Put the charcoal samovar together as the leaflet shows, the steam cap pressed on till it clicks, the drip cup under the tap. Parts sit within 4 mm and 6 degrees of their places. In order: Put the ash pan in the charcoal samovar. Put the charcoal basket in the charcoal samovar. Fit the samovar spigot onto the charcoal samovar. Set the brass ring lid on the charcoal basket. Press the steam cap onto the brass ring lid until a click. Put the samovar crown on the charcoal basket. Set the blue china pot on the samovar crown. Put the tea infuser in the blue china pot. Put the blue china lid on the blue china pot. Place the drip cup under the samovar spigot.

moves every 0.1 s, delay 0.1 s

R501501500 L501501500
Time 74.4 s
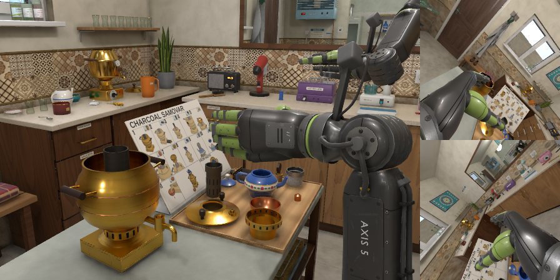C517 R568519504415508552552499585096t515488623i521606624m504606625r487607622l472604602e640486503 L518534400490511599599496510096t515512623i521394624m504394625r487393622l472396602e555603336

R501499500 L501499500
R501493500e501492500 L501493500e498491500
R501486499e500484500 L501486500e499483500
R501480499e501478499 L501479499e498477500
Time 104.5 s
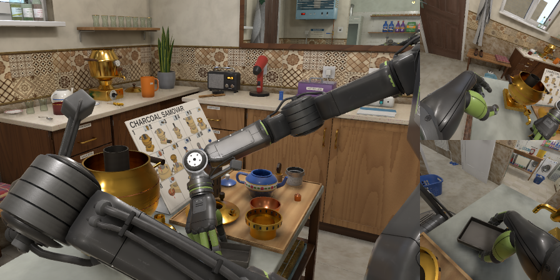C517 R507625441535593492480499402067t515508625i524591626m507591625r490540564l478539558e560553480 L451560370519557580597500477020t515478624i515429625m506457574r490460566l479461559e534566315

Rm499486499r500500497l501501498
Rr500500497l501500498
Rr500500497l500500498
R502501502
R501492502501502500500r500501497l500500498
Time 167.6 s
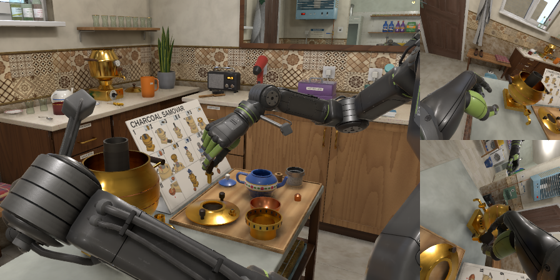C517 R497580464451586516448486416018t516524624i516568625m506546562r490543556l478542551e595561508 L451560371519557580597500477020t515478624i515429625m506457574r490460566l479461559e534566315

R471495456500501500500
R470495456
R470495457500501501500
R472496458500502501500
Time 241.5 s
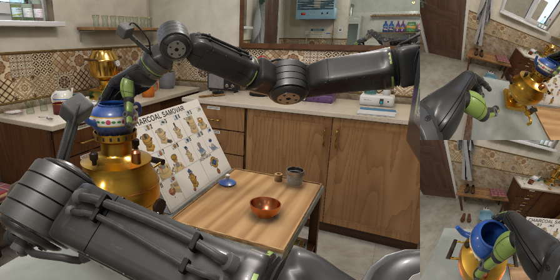C517 R446546447467590472431497572096t515473615i521619618m503616620r487616617l472615594e548530472 L450561370519557580597500477025t515480624i515426625m507456574r490460566l478461559e534546295

Rt500504502i500496501
Rt501504503i500494504l500499501
Rt503502501
hold
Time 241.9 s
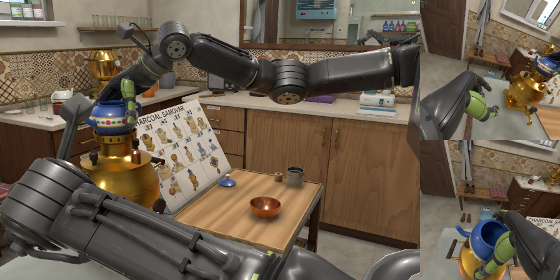C517 R446546447467590472431497572096t515476617i521618617m503616620r488617615l472614595e548530472 L450561371519557580597500477025t515480624i515426625m507456574r490460566l478461559e534546295

Rt499501500i500499500
hold
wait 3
R503497502
R506492504
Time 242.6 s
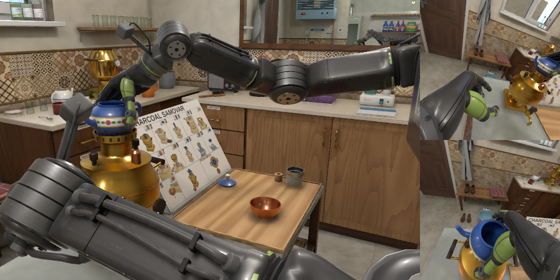C517 R446546447467590472431497572096t515478617i521616618m503616620r488617615l472614595e548530472 L450561370519557580597500477025t515480624i515426625m507456574r490460566l478461559e534546295

R508487506
R509486506
R508478505
R505463504
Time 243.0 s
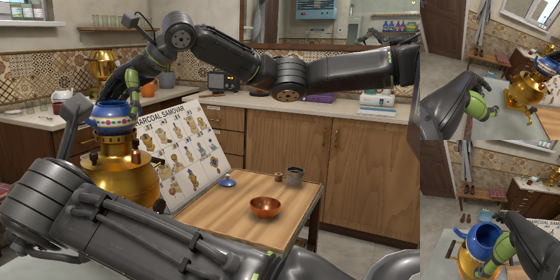C517 R449539450467590472431497572096t515478617i521616618m503616620r488617615l472614595e548528474 L450561371519557580597500477025t515480624i515426625m507456574r490460566l478461559e534546295

R503450502
R503446500
R502445500e496455486
R502445500e499451485
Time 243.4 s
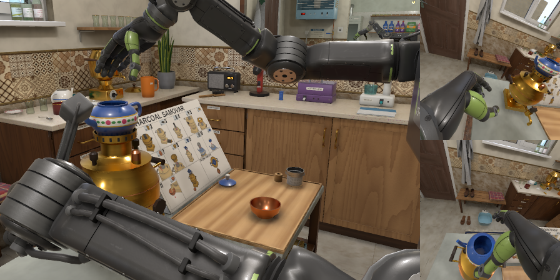C517 R449519450467590472431497572096t515478617i521616618m503616620r488617615l472614595e546518472 L450561370519557580597500477025t515480624i515426625m507456574r490460566l478461559e534546295

R502449501499499500500e503450485
R502456502497499500500e505452484
R502475504492498500500e505468493
R502504505487496500500e503495510
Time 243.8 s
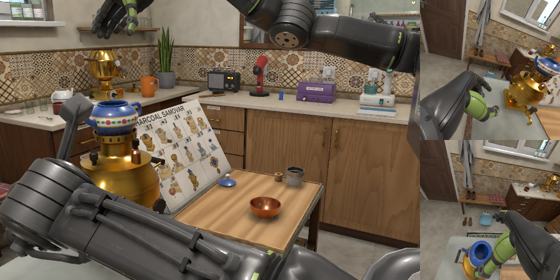C517 R449498450468589467429501571096t515478617i521616618m503616620r488617615l472614595e548495467 L450561370518557580597500477025t515480624i515426625m507456574r490460566l478461559e534545295

R501530508483495499500
R500544508482494498500
R501548508482493498500
R504548509482494498500
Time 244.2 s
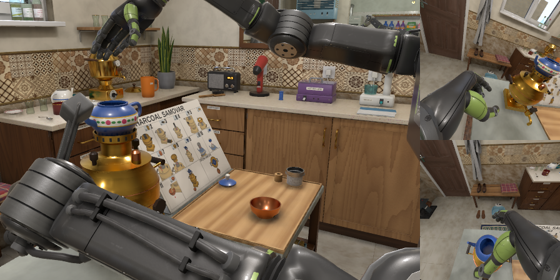C517 R449511452474580446424518563096t515478617i521616618m503616620r488617615l472614595e548503474 L450561371519557580597500477025t515480624i515426625m507456574r490460566l478461559e534546295

R508547514482496499500
R512546521484500501500
R516546529485503502500
R520544535486505502500
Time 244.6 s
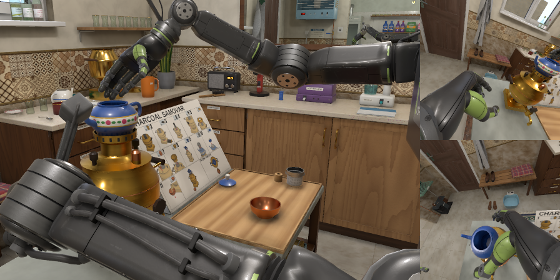C517 R452533459476562425423534553096t515478617i521616618m503616620r488617615l472614595e554528488 L450561370518557580597500477025t515480624i515426625m507456574r490460566l478461559e534546295

R522541537486505502500
R522540537486505502500
R524539537488505502500
R527536537491506502500
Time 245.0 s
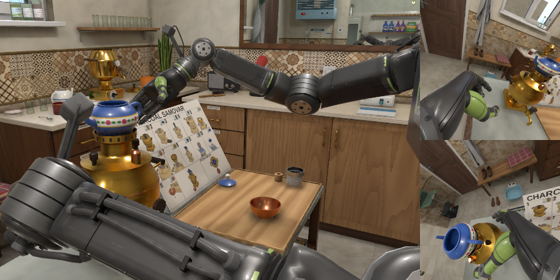C517 R460547473469547417425542551096t515478617i521616618m503616620r488617615l472614595e564542496 L450561371518557580597500477025t515480624i515426625m507456574r490460566l478461559e534546295

R531532537494507502500
R534528537496508501500
R536526537498508501500
R537525536498508501500
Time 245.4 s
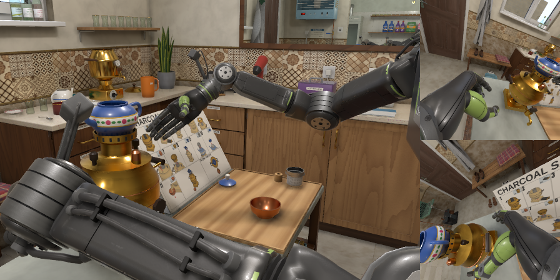C517 R472560489459539418430545556096t515478617i521616618m503616620r488617615l472614595e580555504 L450561371519557580597500477025t515480624i515426625m507456574r490460566l478461559e534546295

R537525536498508501500e542511514
R536525536498509501500e541508513
R537523535498509501500
R539522534498508501500
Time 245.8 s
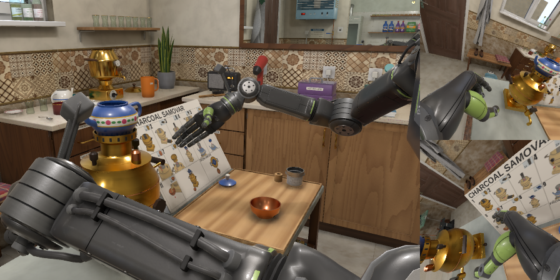C517 R489572507447536423438546564096t515478617i521616618m503616620r488617615l472614595e604561511 L450561371519557580597500477025t515480624i515426625m507456574r490460566l478461559e534546295

R542517533500508501500
R545512530504508500500
R547509528506507499500
R548507527507507498500
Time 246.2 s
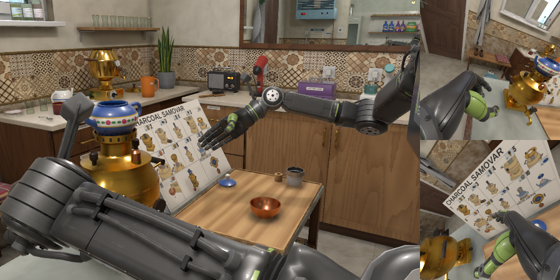C517 R505577519439538430445544571096t515478617i521616618m503616620r488617615l472614595e619561513 L450561371519557580597500477025t515480624i515426625m507456574r490460566l478461559e534546295

R549505526507507498500
R549504525506507498500
R549504524506507498500
R549504524506507499500
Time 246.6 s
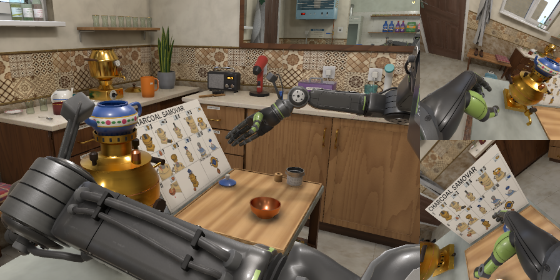C517 R528580533432546443456537582096t515478617i521616618m503616620r488617615l472614595e645551516 L450561371518557580597500477025t515480624i515426625m507456574r490460566l478461559e534546295

R549501522508506498500
R550495518510505496500
R551488514512504495500
R551482511514503494500
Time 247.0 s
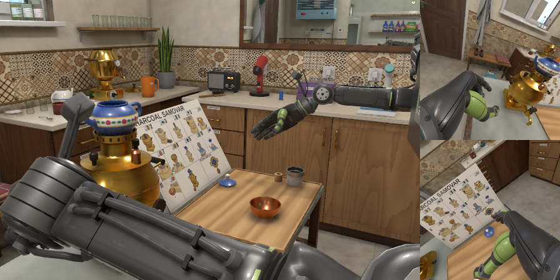C517 R546579541430555455464528589096t515478617i521616618m503616620r488617615l472614595e657548512 L450561371518557580597500477025t515480624i515426625m507456574r490460566l478461559e534546295

R550479509515503493500
R551477508516503493500
R548484506515502493500
R542496505514502493500e518510473
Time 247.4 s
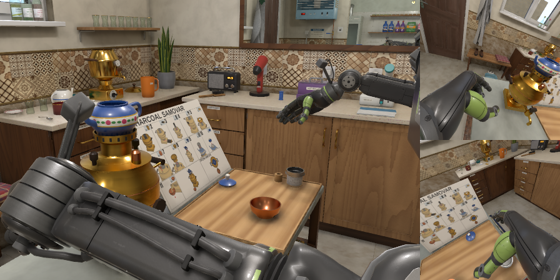C517 R567569546434570473470509595096t515478617i521616618m503616620r488617615l472614595e671550501 L450561371518557580597500477025t515480624i515426625m507456574r490460566l478461559e534546295

R531512504510501495500e510517475
R519526503
R509536502501500499500
R503538501
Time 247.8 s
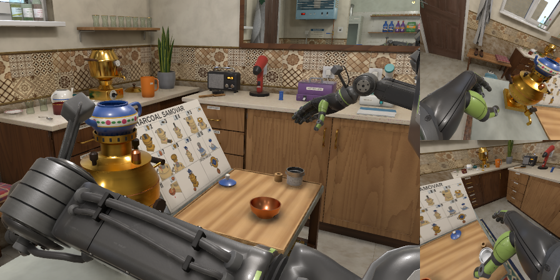C517 R579576548438576482472500596096t515478617i521616618m503616620r488617615l472614595e677555491 L451561371518557580597500477025t515480624i515426625m507456574r490460566l478461559e534546295

R501538500
R501538499
R501537499
R502537499
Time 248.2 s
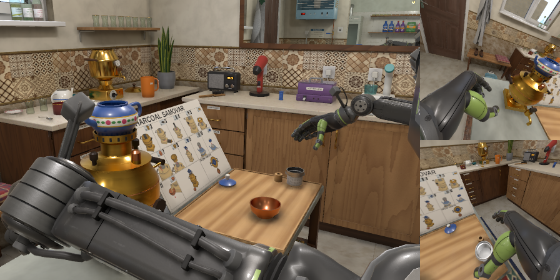C517 R579594548438576482472500596096t515478617i521616618m503616620r488617615l472614595e676561486 L451561371518557580597500477025t515480624i515426625m507456574r490460566l478461559e534546295

R501532500
R501524500
R501514500
hold
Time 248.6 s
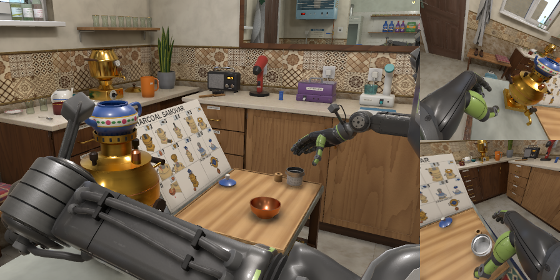C517 R579604548438576482472500596096t515478617i521616618m503616620r488617615l472614595e674564484 L451561371518557580597500477025t515480624i515426625m507456574r490460566l478461559e534546295

hold
R500501499
hold
Rm500499500
